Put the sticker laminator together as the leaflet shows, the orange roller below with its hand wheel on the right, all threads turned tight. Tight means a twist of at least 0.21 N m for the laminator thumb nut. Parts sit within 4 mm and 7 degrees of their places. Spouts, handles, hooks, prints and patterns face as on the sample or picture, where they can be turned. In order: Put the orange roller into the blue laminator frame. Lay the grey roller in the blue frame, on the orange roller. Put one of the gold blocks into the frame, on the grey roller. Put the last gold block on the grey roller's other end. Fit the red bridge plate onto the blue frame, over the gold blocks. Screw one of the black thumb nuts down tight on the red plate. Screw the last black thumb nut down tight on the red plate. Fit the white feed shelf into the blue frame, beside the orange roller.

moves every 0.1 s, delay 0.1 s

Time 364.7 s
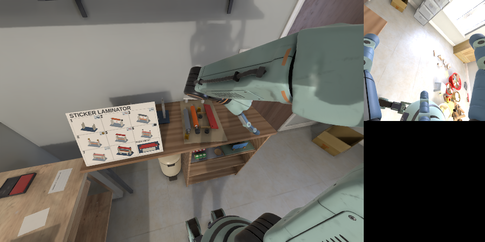C546 R570570336591541505517475405142t500418647i571541647m429541647e548508262

hold
R500497500
R500489500e500490500
R500480501e500480500
R499476502501500500500e500475500
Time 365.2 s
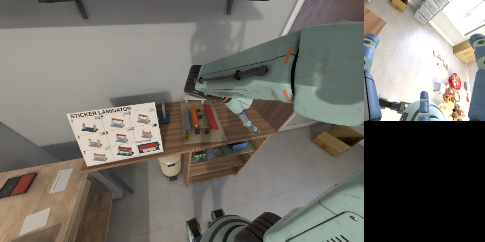C546 R569568337591541505517475405142t500418647i571541647m429541647e548508262

R499478502e500476500
R500480500e499477501
R501487499e498478503
R500496499499500500500e498486504
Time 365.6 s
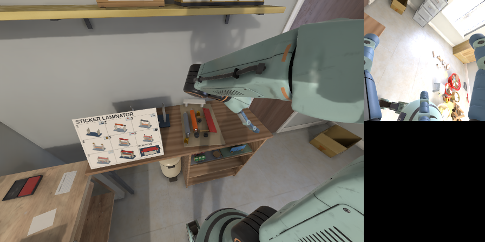C546 R569569338591541505517476404142t500418647i571541647m429541647e548508263

hold
hold
hold
hold
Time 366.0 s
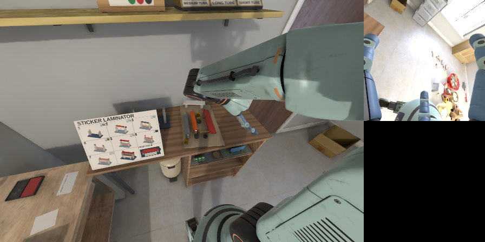C546 R569571338591541505516475405142t500418647i571541647m429541647e547508264

hold
R500500502 B503503500
B508508500
B513514500
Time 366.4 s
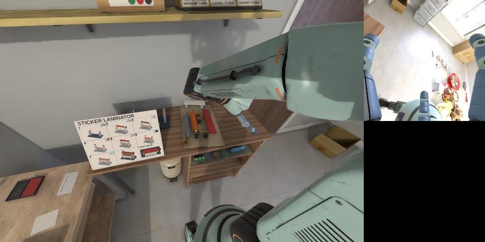C546 R569571338591541505517475405142t500418647i571541647m429541647e547508264

B518520500
B522525500
B526529500
B528531500
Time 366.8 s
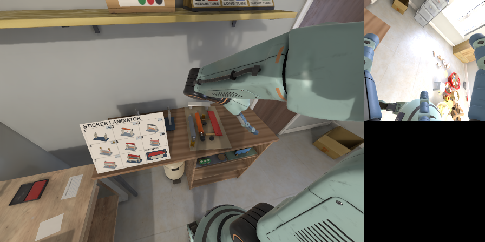C546 R569571338591541505517475405142t500418647i571541647m429541647e547508263

B531534501
B532535501
B532535500
B531535500
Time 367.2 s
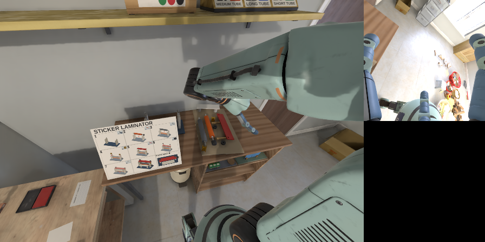C546 R569571338591541505517475405142t500418647i571541647m429541647e548508263

B529532500
B527530500
B524527500
B519522500
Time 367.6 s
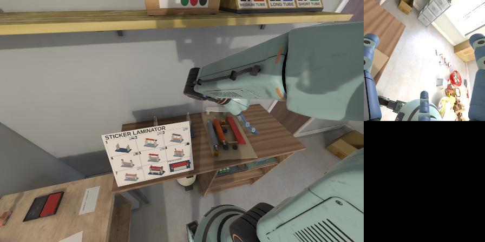C546 R569571338591541505517475405142t500418647i571541647m429541647e548507263

B515516500
B510511500
B504505500
hold
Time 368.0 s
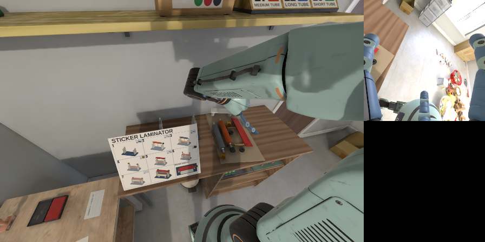C546 R569571337591541505516475405142t500418647i571541647m429541647e548507263

hold
hold
hold
R500503504503501502500t500502500i498499500m502499500
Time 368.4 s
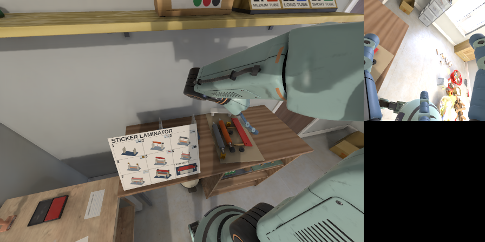C546 R569571338591541505517475405142t500418647i571541647m429541647e548508263

R503507507507502506500t500512500i490494500m510494500
R505512511513504511500i490494500m510494500
R506515514519506516500t500510499i491495499m509495499
R506516515523508520500t500507499i491495499m509495499
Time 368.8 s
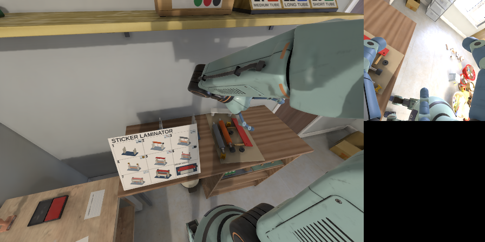C546 R571576342584553508513495401122t500430647i560535647m440534647e548507262

R506516515526511523500t500506500i490495500m510495500
R506516514526513524500t500505500i489494500m511494500
R505516513525515524500t500506500i489494500m511494500
R505515512524517523500t500507500i490494500m510494500
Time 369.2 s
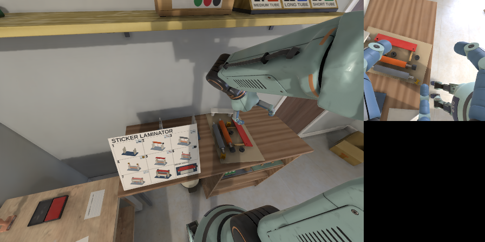C546 R573584349564575518488533406099t500438646i548528647m452528647e549507257

R505515512523519523500t500508500i490494500m510494500
R505514512522521523500t500509500i490494500m510494500
R505515512521523522500t500509500i495497500m505497500
R505515511519524521500t500509500i496497500m504497500
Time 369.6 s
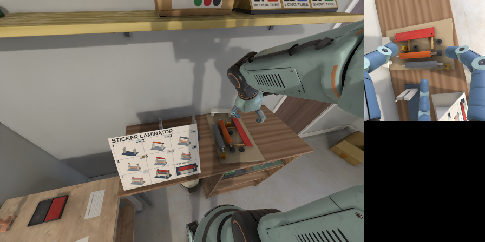C546 R575591355544586528445550433075t500449646i537521647m463521647e548507255

R504515510517525521500t500512500i497498500m503498500
R504515510516527521500t500503500i495497499m505497499
R504515510515527520500t500514497i479488494m521488494
R504515511514529520500t500504499i495497499m505497499
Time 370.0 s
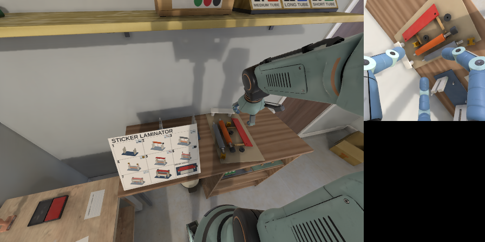C546 R576598359529589535412539473056t500459646i529517645m471517645e548507257

R504515511512529519500t500518496i483490494m517490494
R504516511511530519500t500498502i510506503m490506503
R504516510511531518500
R503515510510531517500
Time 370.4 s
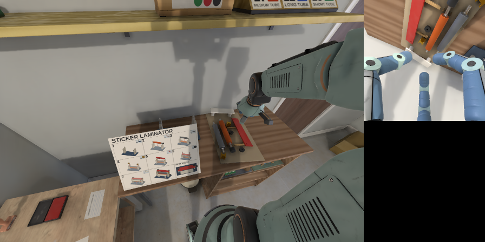C546 R578605364520590539403512523050t500465646i528516646m472516646e549508264

R503515510509532517500
R503516510508533517500
R503516510507533516500
R503517510507534516500
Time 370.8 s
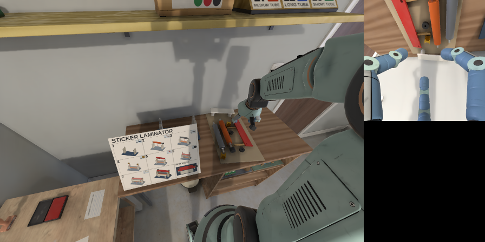C546 R579612369518590540427485566060t500462647i533519647m467519647e551509271

R503516511506533515500
R503516511506533515500
R503517511506534515500
R503518510505534515500
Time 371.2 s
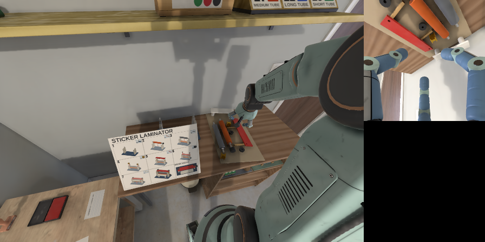C546 R580619374518590539475466590060t500462647i533519647m467519647e553511280

R502517510504534515500
R502518510504534514500
R503519511503535514500
R503520511502535515500
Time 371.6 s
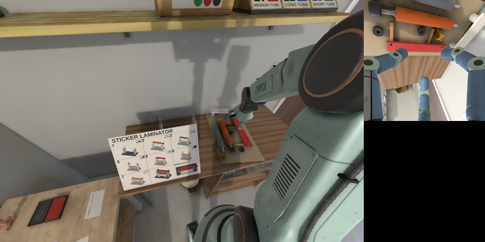C546 R581627378517592534530462587060t500462647i533519647m467519647e555514290

R504521511502535515500
R504522511501534515500
R503523511500534515500
R503525511499534515500
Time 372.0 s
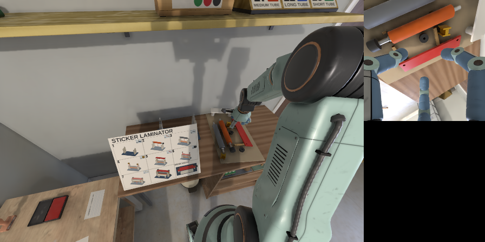C546 R583637383512596527578474557060t500462647i533519647m467519647e558520301

R503527512498533516500
R503528511497529515500
R502528510497526513500
R501522507498518508500
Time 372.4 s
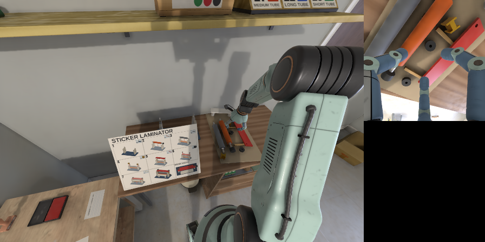C546 R583650387502598519598495517060t500462647i533519647m467519647e563529313

R501516503499510505500
R500508501499505503500
hold
hold
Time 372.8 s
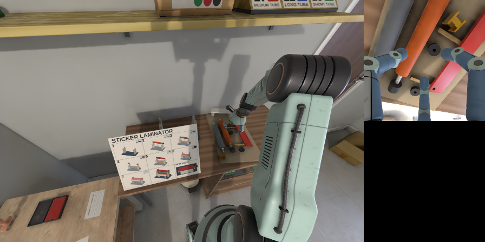C546 R583654388499599517600500506060t500462647i533519647m467519647e565532316

hold
R499505501
R498512502501499500500
R496522504
R494529505
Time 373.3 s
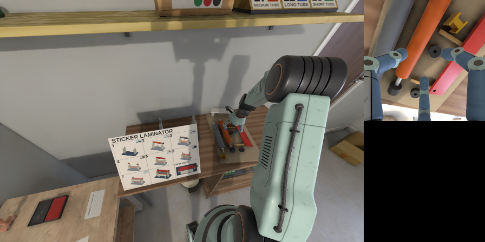C546 R583658389498598518600500507060t500462647i533519647m467519647e565535319

R495529505
R497524504
R499518503
R500512502
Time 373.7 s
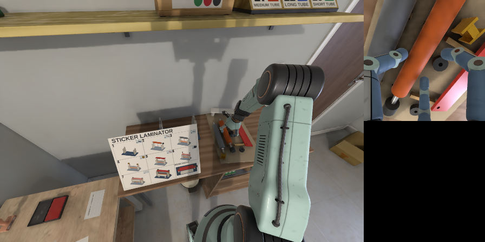C546 R581669391498598517600500507060t500462647i533519647m467519647e566542325

R500507501
hold
hold
hold
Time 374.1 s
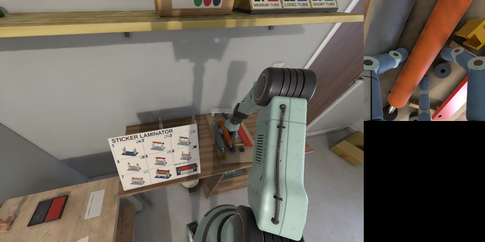C546 R581672391498598518600500507060t500462647i533519647m467519647e566543326

hold
Rt500507500i495497500m505497500
R500500500500499500500t500513500i489494500m511494500
Rt500512500
Rt500503498i496498498m504498498
R501500500t500516492i482488490m517489490
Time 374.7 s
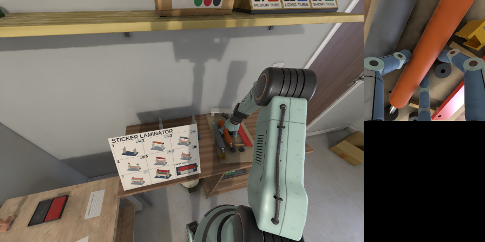C546 R581672391498598518600500508046t500469648i527516648m474516647e566543326

Rt500529485i467480478m531480479
Rt500534481i463477473m536478474
Ri466478476m532479477
Rt500536480i466476475m533478476
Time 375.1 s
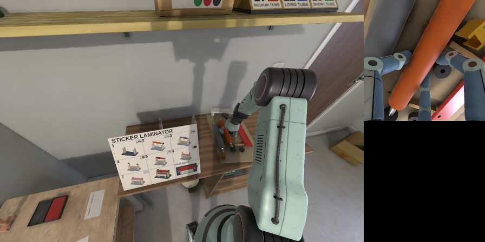C546 R581672391498598518600500508038t500470645i521515644m479514644e566543326

Rt500535481i467475475m532477476
Rm532476476
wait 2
Rt500534482i468474476m531476477
R500498499
hold
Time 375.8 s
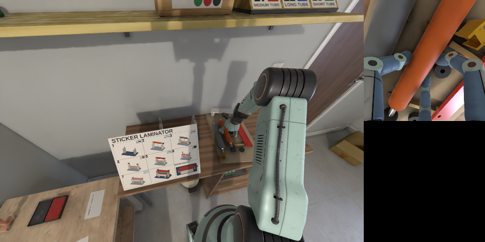C546 R581672391498598518600500508038t500470645i521515644m479514644e566543326

hold
hold
R500493500t500535481i468473475m530475477
R500485500
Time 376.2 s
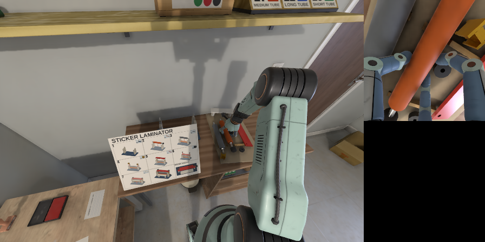C546 R581671391498598518600500508037t500470645i521515644m479514644e566542325

R496473500502497499500
R489463500504493498500
R477457501507488496500i469473475m530476478
R466458501509483495500
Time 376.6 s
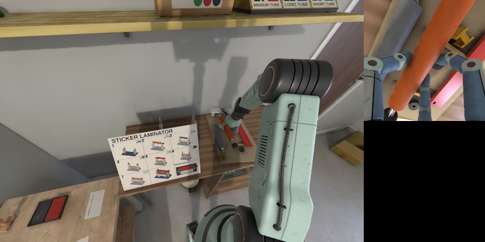C546 R576656392500597524598496518037t500470645i521515644m479514644e561532317

R460462502510479494500
R459468503510477493500
R458471503509476492500i470473476m529475478
R459474503507476492500
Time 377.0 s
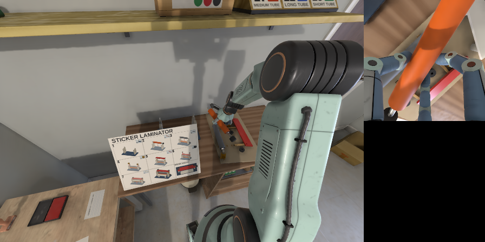C546 R558641393499592538585481548038t500470645i521515644m479514644e552523306

R459478503505475493500
R459479504503475493500
R459481505502475493500i471472476m528475479
R457482505502474493500
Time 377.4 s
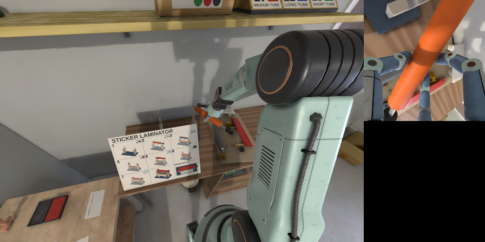C546 R540632395494590543559469575038t500470646i521514644m479513644e547520300

R455484504501474494500
R454485505500474494500
R452489506499474495500
R449494506498474496500m527475480
